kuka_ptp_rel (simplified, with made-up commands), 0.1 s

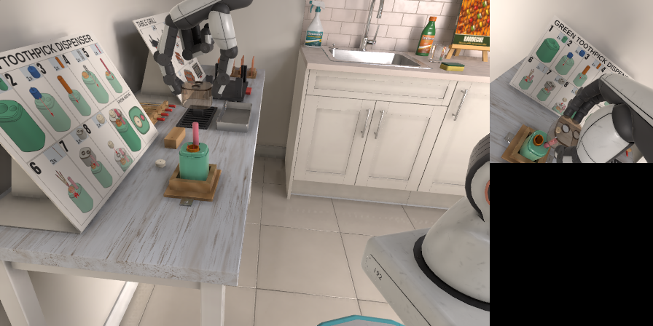R joints 51 -7 112 13 50 -57, 453 -345 1034, 3 -1 -100, 93 -37 3, 52, tips 22 29 176, 34 101 178, 9 102 177, -14 61 80, -31 59 73. Torso joints 411. Camera 544 266 1208, -27 -84 -48, -96 27 6

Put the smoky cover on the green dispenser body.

PTP_REL {A1 -0.20, A2 0.17, A3 1.13, A4 0.96, A5 -1.49, A6 -0.21}
GRIP(36.7)
